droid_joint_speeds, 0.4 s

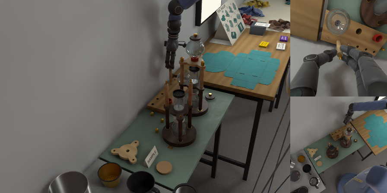R joints 92 43 -126 85 -50 4 29, 834 -385 130, 7 6 -100, -24 97 4, 6, tips 0 -15 176, 15 12 178, -15 14 178. Torso joints 932. Base. Camera 163 998 946, 44 -70 -56, -87 -50 -7

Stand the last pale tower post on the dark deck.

[0.18, -0.02, 0.08, 0.23, -0.20, -0.01, 0.27, 1.00, 0.000, 0.000, 0.000, 0.000, -0.003, 0.000, 0.000, 0.000, 0.000, 0.001, 0.000, 0.000, 0.000]
